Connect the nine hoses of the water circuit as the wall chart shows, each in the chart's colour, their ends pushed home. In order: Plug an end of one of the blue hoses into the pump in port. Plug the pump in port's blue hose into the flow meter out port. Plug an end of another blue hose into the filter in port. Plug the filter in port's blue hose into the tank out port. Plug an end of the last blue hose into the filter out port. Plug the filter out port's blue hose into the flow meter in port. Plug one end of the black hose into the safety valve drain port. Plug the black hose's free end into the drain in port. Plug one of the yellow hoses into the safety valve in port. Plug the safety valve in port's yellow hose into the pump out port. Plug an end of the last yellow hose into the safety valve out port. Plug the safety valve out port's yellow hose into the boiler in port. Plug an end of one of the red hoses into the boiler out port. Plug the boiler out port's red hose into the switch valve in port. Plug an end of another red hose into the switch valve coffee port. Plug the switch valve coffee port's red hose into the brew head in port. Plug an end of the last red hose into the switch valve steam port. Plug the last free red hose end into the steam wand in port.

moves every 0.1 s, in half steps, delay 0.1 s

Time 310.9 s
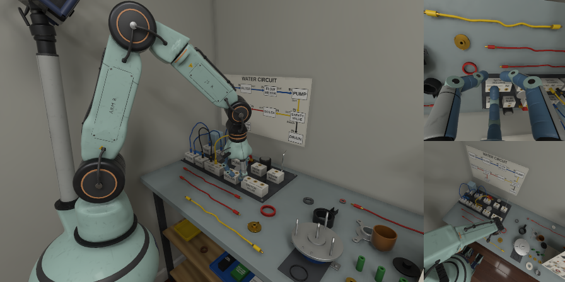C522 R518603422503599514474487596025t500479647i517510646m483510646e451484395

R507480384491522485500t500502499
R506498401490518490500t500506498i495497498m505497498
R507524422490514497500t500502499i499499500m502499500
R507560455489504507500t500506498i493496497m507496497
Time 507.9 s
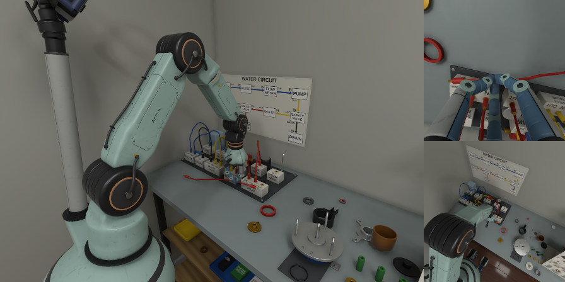C522 R518627453500600500455500589000t500496647i505504648m493505648e478500409

R512490501500504500500
R526478505500510500500
R544464508500518500500
R557460511500522500500
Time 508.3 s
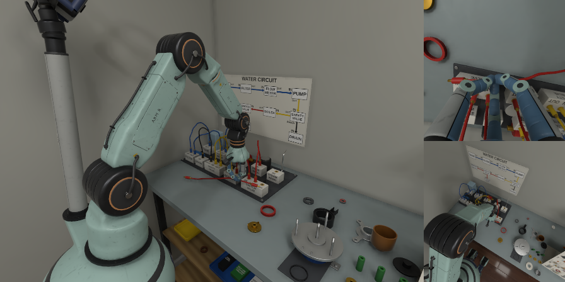C522 R521625453500600500458500591000t500496647i505504648m493505648e478500409

R563476503500518500500
R563498490500514500500
R556524482
R547542478
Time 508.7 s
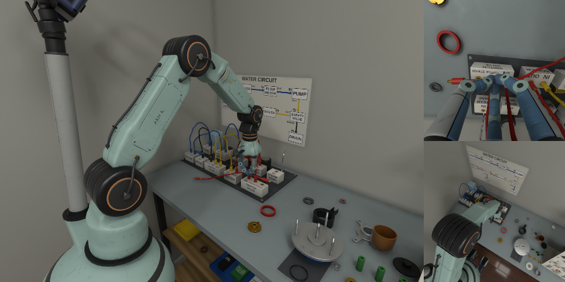C522 R534620454500600500471500596000t500496647i505504648m493505648e483502408

R536546479t500522486
R526540485
R514530491
R505518496t500521486i473484477
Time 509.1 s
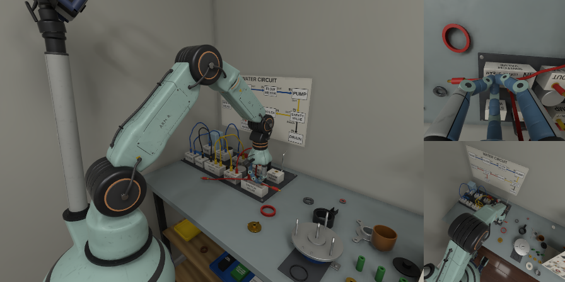C522 R542628449500600500472500596000t500496647i505504648m493505648e490508409

R501508498t500513490i481488484m520488484
Rt500497497i498498494m504497494
Rt500486500i510505499m492504499
Rt500485501i512507500m490506500
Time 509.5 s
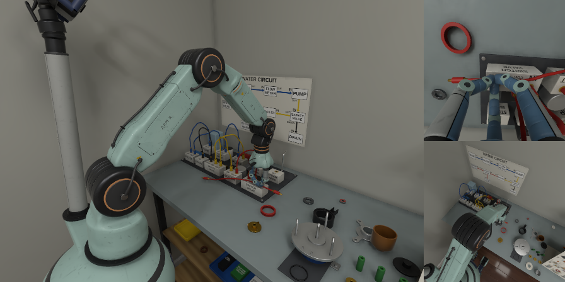C522 R543631449500600500472500596000t500494646i506503647m492504647e491510409

Ri512507502m488507502
Ri506504501m494504501
Rt500499500
R500496500
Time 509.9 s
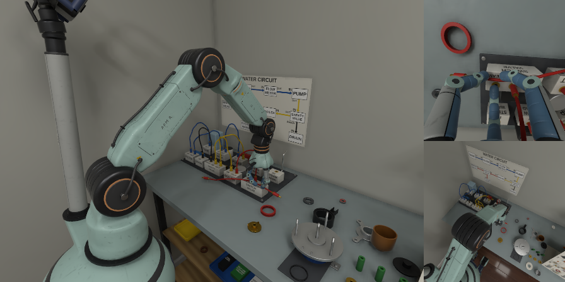C522 R543631449500600500472500596024t500480647i518510647m483510647e491510409

R500478500
R508460499
R548448493
R583446490
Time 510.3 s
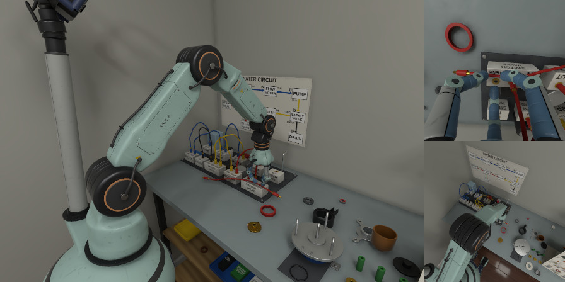C522 R544626449500600500472500596025t500480647i518510647m482510647e490508408

R566466492
R525490497
hold
hold
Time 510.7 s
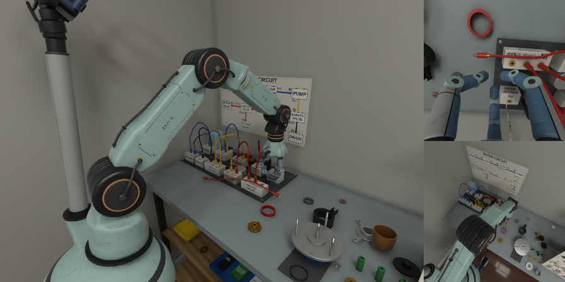C522 R556619447500600500472500596025t500480647i518510647m483510647e493510406

R500502497492500494500
R499508494481500488500
R494514491469498479500
R494520485460496467500
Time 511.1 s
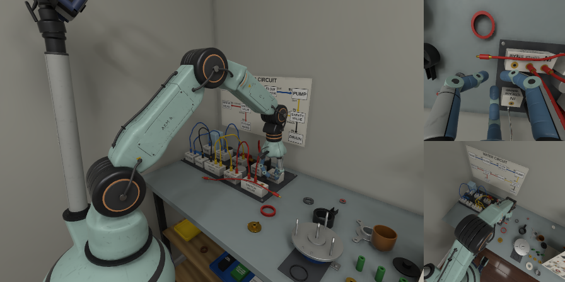C522 R555620446504600493472507596025t500480647i518510647m483510647e492510408

R493522482457490457500
R492524481459486454500
R490524480463482452500
R491526478471478453500
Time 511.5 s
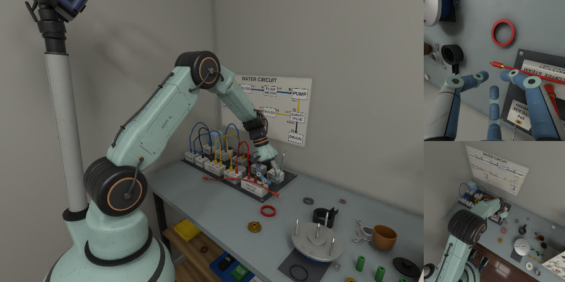C522 R555624441532588466473543586025t500480647i518510647m483510647e487511416

R493526480480474457500
R492528484488472463500
R494528495497476475500
R496530502499484484500
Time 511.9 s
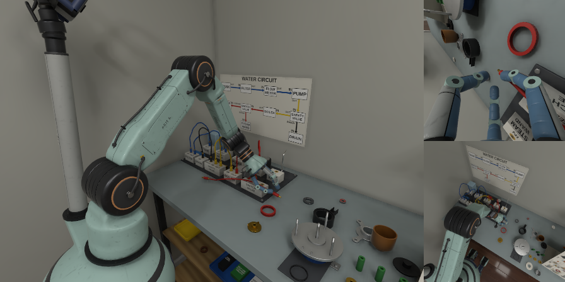C522 R554629437564567462476564573025t500480647i518510647m483510647e484514422

R498524506
R498516509
R501508506
hold
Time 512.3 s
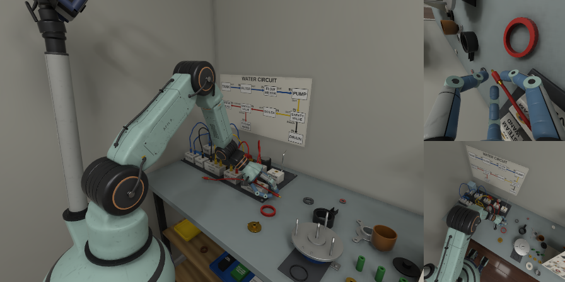C522 R553634438571562466476566571025t500480647i518510647m483510647e484518425

hold
R500500500
R500502500
R503506500498502499500
R507512500497504498500
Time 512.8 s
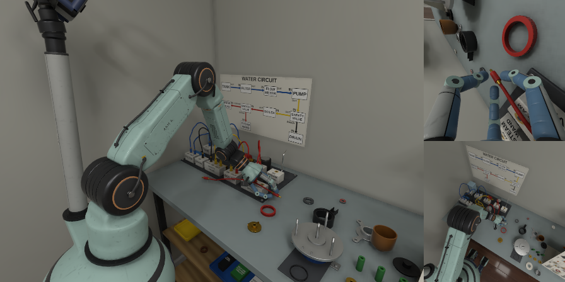C522 R554635438571562466476566571025t500480647i518510647m483510647e485518426

R507514500497504498500
R507514500498504496500
hold
R503504500498502499500
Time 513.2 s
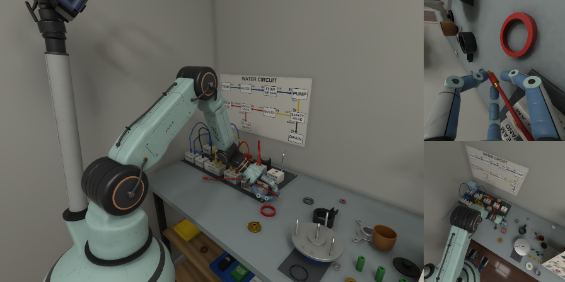C522 R555637438571560463479568570025t500480647i518510647m483510647e486522428

hold
R500500500t500505500i496497500m504497500
hold
Rt500505500i496497500m504497500
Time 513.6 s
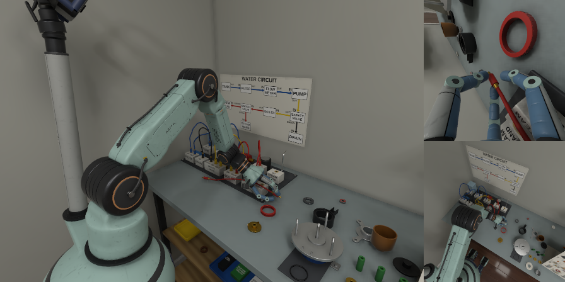C522 R555638438571559462480569570023t500481647i517510647m483510647e486523428

Rt500505500i495497500m505498500
Rt500505500i495498500m505498500
Rt500505500i495498500m505498500
Rt500503498i495497497m505497497
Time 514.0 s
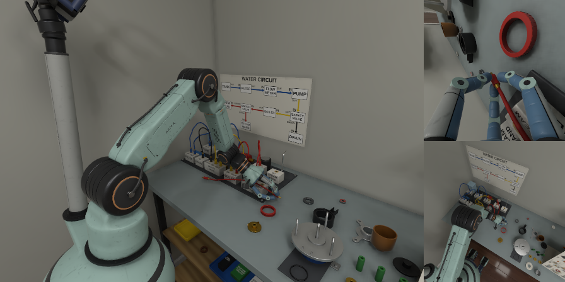C522 R555638438571559462480569570012t500487647i512507647m488507647e486523428

Rt500511494i485491490m515491490
Rt500518489i476486482m524486482
Rt500520487i474485480m525486480
Rt500520488i475486481m525486482
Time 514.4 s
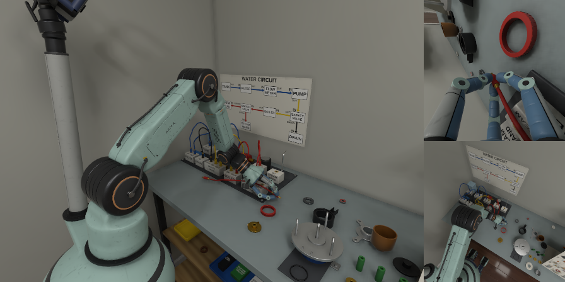C522 R555638438571559462480569570008t500489646i511506646m490506646e486523428

hold
Rm524486482
Rt500518489
hold
R498494499503500500500
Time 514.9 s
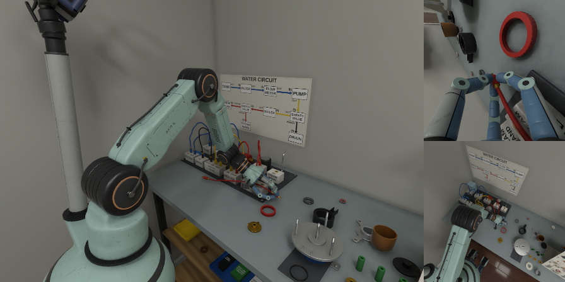C522 R555638438571559462480569570007t500489646i511506646m490506646e486523428

R498482496504500498500
R498466493514500495500
R495452494530502490500
R494444495548506486500
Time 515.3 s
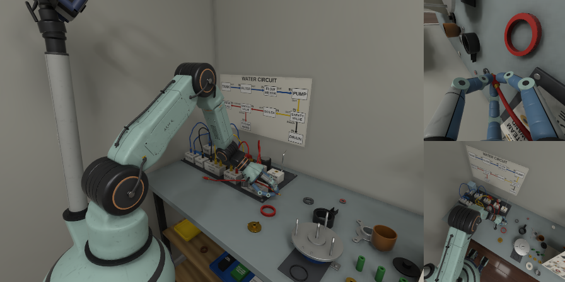C522 R555632437572560466482564575007t500489646i511506646m490506646e485519426

R492444497564508486500
R493448500567512488500
R493450502562516494500
R495454504547518501500
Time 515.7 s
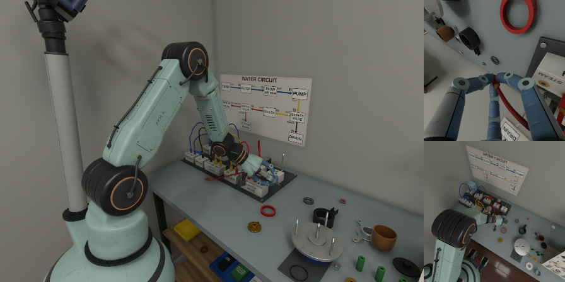C522 R554621438577563489494525596007t500489646i511506646m490506646e480505415

R499462502522522507500
R503468500504524515500
R503472500495524524500
R504474498494524531500
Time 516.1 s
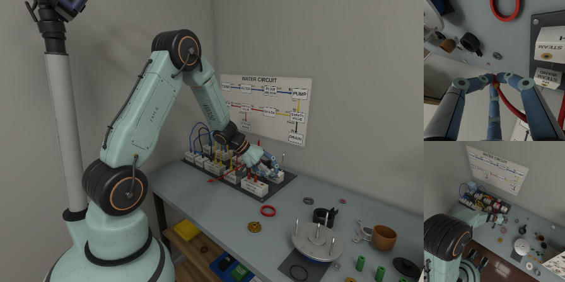C522 R553612438570570486509511599007t500489646i511506646m490506646e476498408

R502476497501522536500
R504476495510520540500
R503476492519516545500
R503476492526512545500
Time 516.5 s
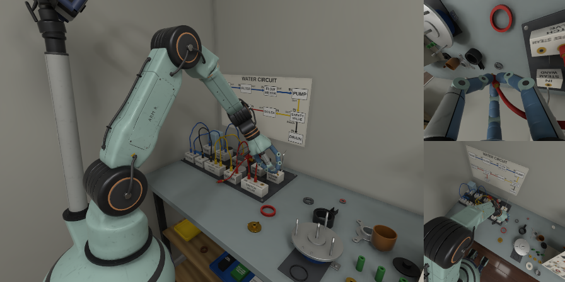C522 R553608437546586479521512597007t500489646i511506646m490506646e476496405

R502478494533508543500
R502478494540504540500
R502476491546500535500
R500476493544488528500
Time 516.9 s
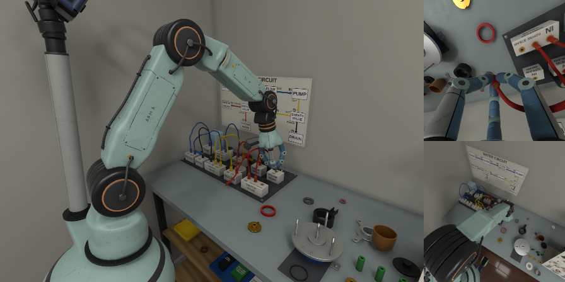C522 R553603436517598503524493597007t500489646i511506646m490506646e479494397

R498478493533472520500
R495482496518454513500i474487481
R492482497506436509500
R492482497500426507500
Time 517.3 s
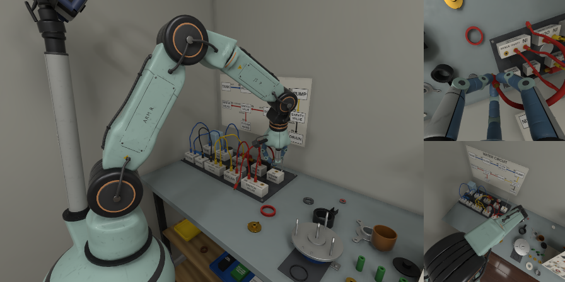C522 R552598436500597524502476597007t500489646i511506646m490506646e482494391

R492482497499420504500
R493488500501424506500
R493498502502430507500
R497522510504444505500
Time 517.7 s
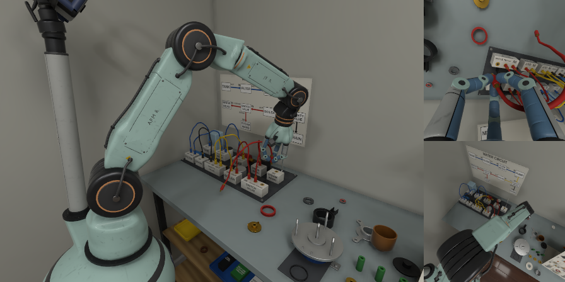C522 R550594435484597519449475583007t500489646i511506646m490506646e486497392

R503558520502464504500
R505582529500480503500
R505590534
R498580536
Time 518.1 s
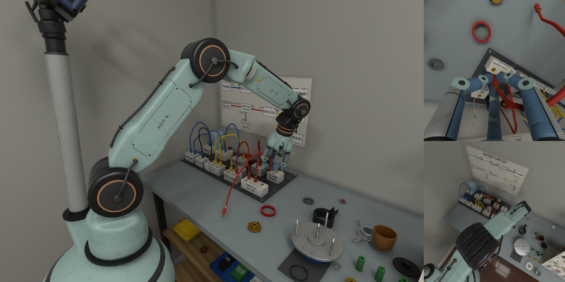C522 R551608440477596516432472567007t500489646i511506646m490506646e494505397

R490558540
R487536540501500498500
R485526539
R486522532
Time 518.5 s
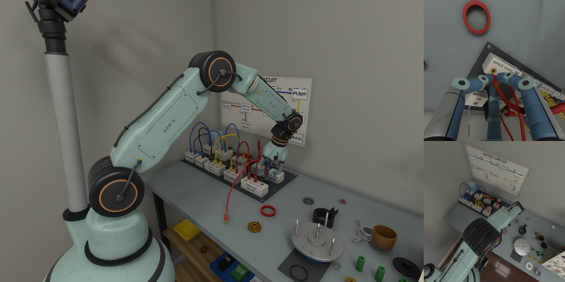C522 R548619448477596516431472567007t500489646i511506646m490506646e498512403

R489516524
R493506512
R496502505
hold
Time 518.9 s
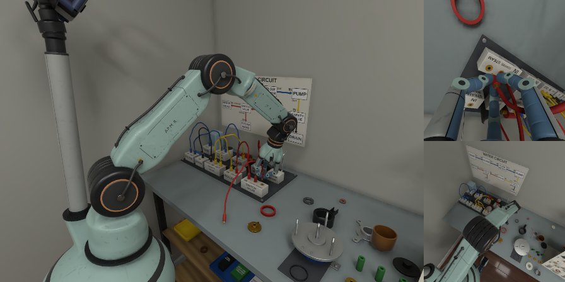C522 R546622453477596516431472567007t500489646i511506646m490506646e498514406

hold
R501512498500502500500t500520488i474485480m526485481
R501524498500506500500t500520487i473485479m526485480
R501526498
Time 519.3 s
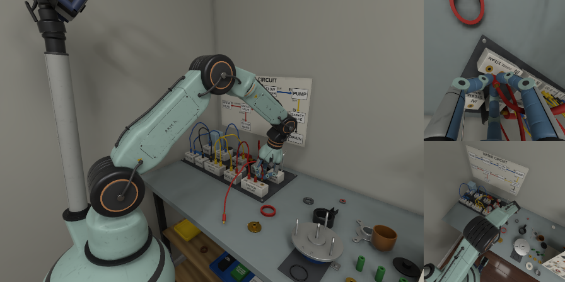C522 R546624453477596516432472568007t500489646i511506646m490506646e498514406

R501518498497504500500
R500508500
R500502500
hold
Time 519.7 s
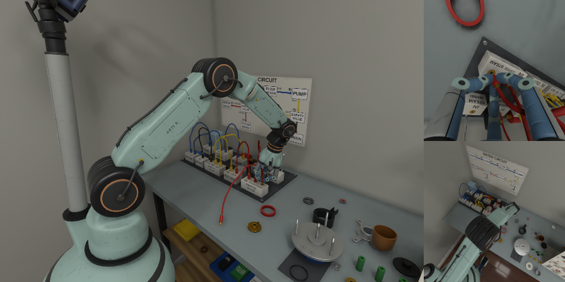C522 R546627453478596516434473570007t500490645i511506646m490506646e499516407

hold
hold
hold
hold
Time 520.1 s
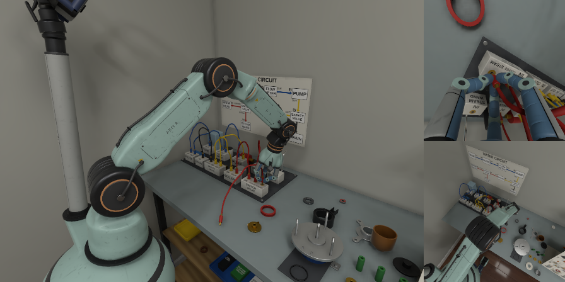C522 R547627453478596516434473570007t500490645i511506646m490506646e499516407

R500502503
R500504507
R500506507
R500508503
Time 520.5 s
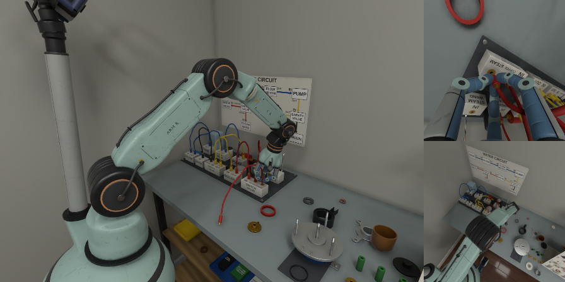C522 R547628453478596516434473570007t500490645i511506646m490506646e499516407

R502508501
R500508500
R500510500
R500512500
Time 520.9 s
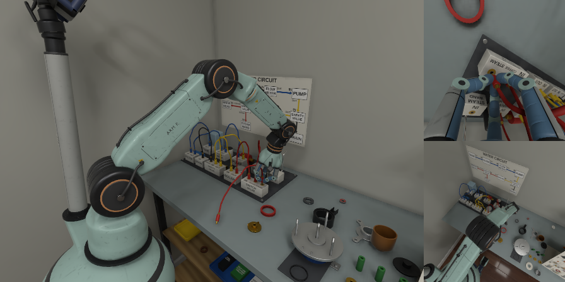C522 R547628454478596516434473570007t500490645i511506646m490506646e500517407

hold
hold
hold
R500502500500500500500
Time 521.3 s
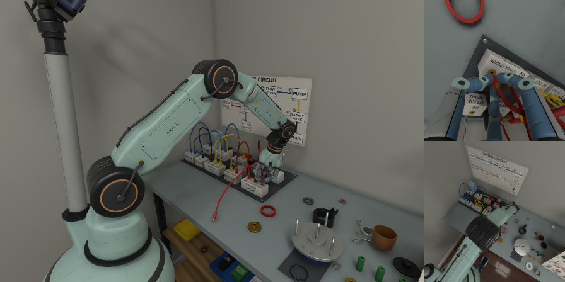C522 R547629454478596516434473570007t500490645i511506646m490506645e500517407

R500492500
R500492497
R500496493t500520488
R499502494
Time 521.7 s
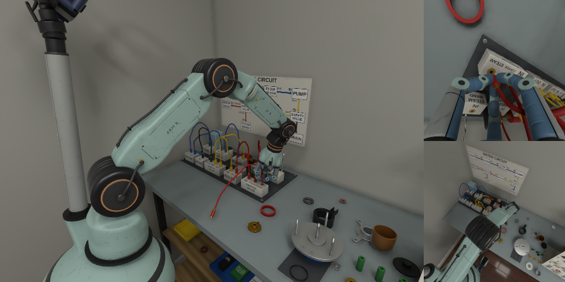C522 R547627453478596516434473570007t500490645i511506646m490506646e499516407

R500506497
R500508500
R500508500
R500506500
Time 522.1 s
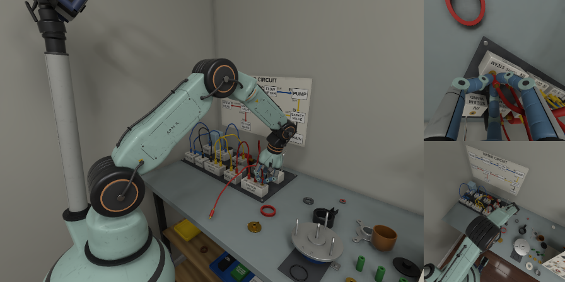C522 R547629453478596516434473570007t500490645i511506646m490506645e500516407

hold
hold
hold
hold
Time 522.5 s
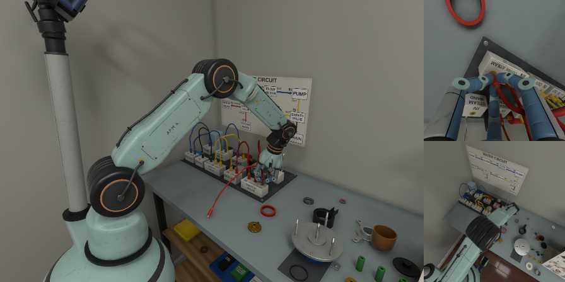C522 R547629453478596516434473570007t500490645i511506646m490506645e500517407

R500510500
R500516500
R500518500
R500520500
hold
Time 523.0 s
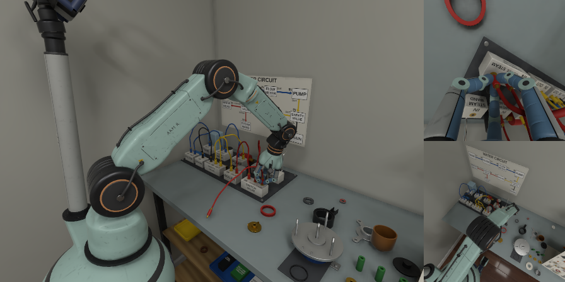C522 R547630453478596516434473570007t500490645i510506646m490506645e500517407

R499518502
hold
R499516502
R499514502
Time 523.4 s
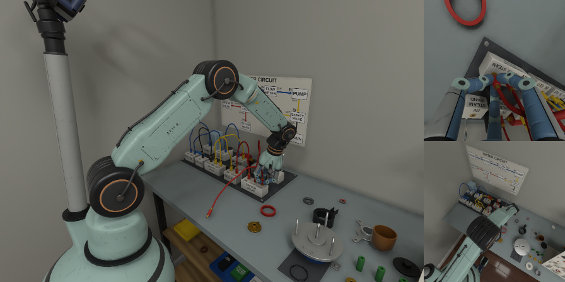C522 R547630453478596516434473570007t500490645i511506646m490506645e500518407

R499504502t500518489i474485481m524485482
R499494502i475485482
R500494500t500512493i481489488m518489488
Rt500502498i494497496m505497496
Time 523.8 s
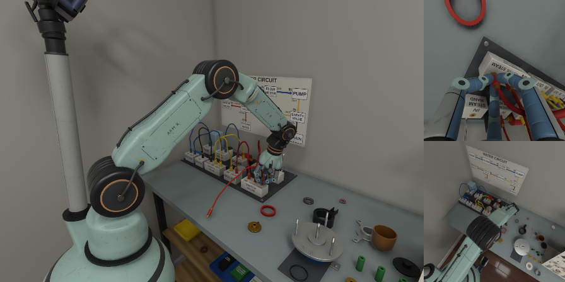C522 R547630453478596516434473570007t500490645i511506646m490506645e500517407

Rt500494501i503502500m496502501
R500498500t500494501i504503500m495503501
Rt500494501i504503500m495503501
Rt500497501i503503501
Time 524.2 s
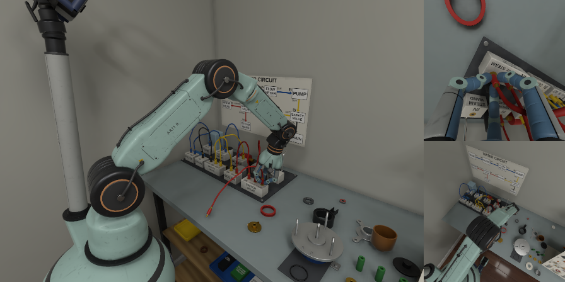C522 R547629453478596516434473570014t500485646i514507646m487507646e500517407

R497494500m499501500
R496488502t500501500i500500501
R496480502i499499500
R499474502
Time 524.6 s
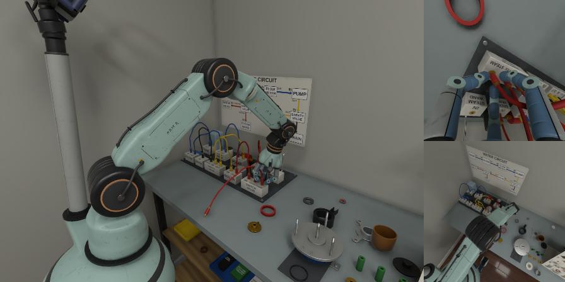C522 R546628453478596516434473570021t500482647i516510647m484509646e499516407

R500482500
R500494500
hold
Rt500505500i495498500m504498500
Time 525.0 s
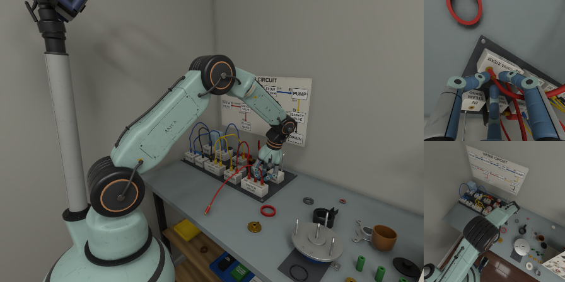C522 R546624453478596516434473570019t500483647i515508647m484509646e498514406

hold
Rt500505500i495497500m504498500
Rt500505500i495497500m504497500
Rt500505500i495497500m504497500
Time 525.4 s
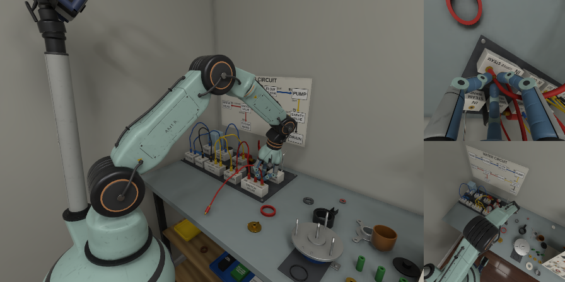C522 R546624453478596516434473570011t500487647i511507647m488507647e498514406

Rt500500499i495497499m504497500
Rt500499499i494496499m505498500
Ri498498499m505498500
Rm503499500
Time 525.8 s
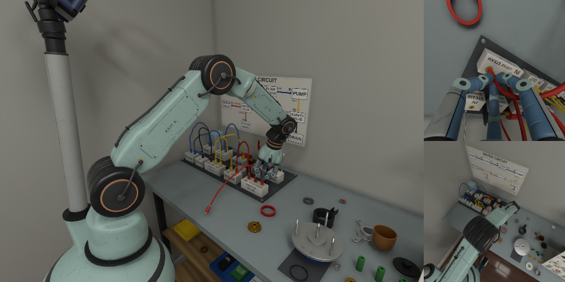C522 R546624453478596516434473570006t500488647i509506648m491504647e498514406

Rt500507497i488493493m510495494
Rt500515493i479488486m518491487
Rt500519489i472485480m524487481
R501504498i473485480
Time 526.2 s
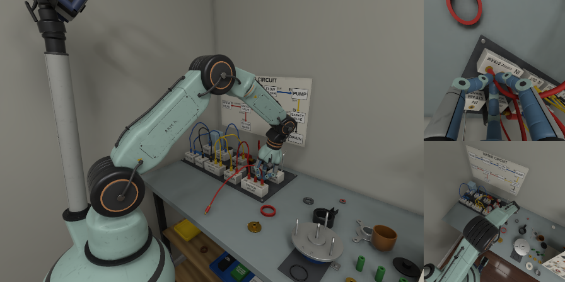C522 R546624453478596516434473570004t500489646i509505648m492503647e498514406

R503508500t500515492i477487484m520489485
R503514500t500513493i479488486m518490487
R503522500i478487485m519490486
R502528501t500514492i477487484m520489485
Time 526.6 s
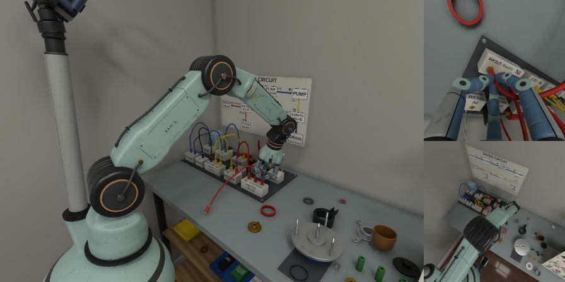C522 R547625453478596516434473570003t500491645i509505648m493504647e498515406

R499532502t500515492i476486483m521489485
R497532500t500515492i475485483m522488484
R499524502t500515491i474484481m523487483
Rt500515491i473483480m523486482
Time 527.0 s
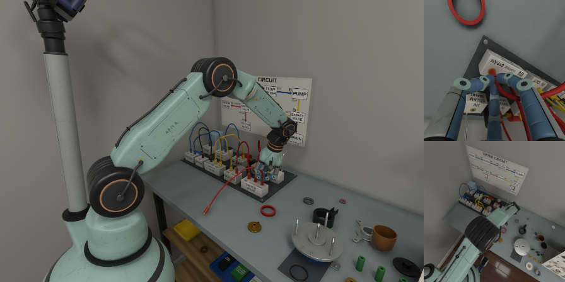C522 R547627453478596516434473570003t500493644i509507647m493505646e499516406

hold
Ri473483481
hold
R497526500
